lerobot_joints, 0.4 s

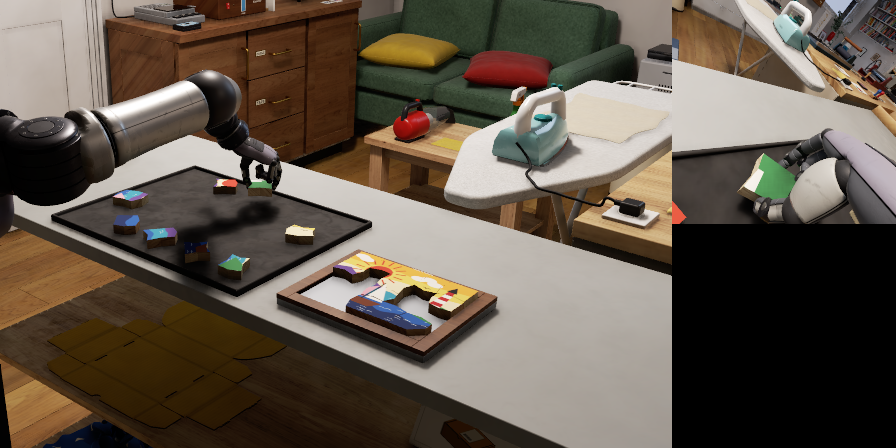R joints 101 30 58 66 -110 -73 120, 655 -240 887, 20 6 -98, 29 -96 0, 22, tips 12 14 104, 12 61 105, 6 37 55, -9 34 50. Torso joints 742. Base. Camera -913 -849 1522, 88 26 -39, 29 -96 3
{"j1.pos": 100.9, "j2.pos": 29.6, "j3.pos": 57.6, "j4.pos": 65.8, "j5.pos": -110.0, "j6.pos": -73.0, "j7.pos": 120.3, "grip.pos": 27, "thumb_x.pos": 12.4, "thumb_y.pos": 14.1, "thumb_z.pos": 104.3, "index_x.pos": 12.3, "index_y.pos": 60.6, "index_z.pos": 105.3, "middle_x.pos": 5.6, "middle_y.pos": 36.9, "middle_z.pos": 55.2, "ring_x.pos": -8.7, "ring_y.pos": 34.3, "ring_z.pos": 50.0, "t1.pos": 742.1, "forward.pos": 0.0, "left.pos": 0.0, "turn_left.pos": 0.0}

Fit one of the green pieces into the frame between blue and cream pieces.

{"j1.pos": 110.6, "j2.pos": 49.3, "j3.pos": 55.4, "j4.pos": 86.8, "j5.pos": -113.7, "j6.pos": -81.2, "j7.pos": 124.2, "grip.pos": 9, "thumb_x.pos": 13.4, "thumb_y.pos": 25.7, "thumb_z.pos": 102.5, "index_x.pos": 13.5, "index_y.pos": 48.6, "index_z.pos": 102.3, "middle_x.pos": 5.6, "middle_y.pos": 37.9, "middle_z.pos": 52.4, "ring_x.pos": -8.7, "ring_y.pos": 35.6, "ring_z.pos": 47.7, "t1.pos": 741.6, "forward.pos": -0.1, "left.pos": 0.2, "turn_left.pos": 0.0}
